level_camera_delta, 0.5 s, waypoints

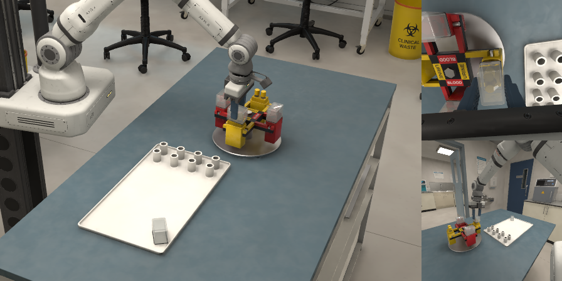R 110 936 1682, -1 99 15, -48 13 -87, 35. Base. Camera 1093, 2 53 85, 100 -3 0

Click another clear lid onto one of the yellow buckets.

R498507507495500499465 B500500500
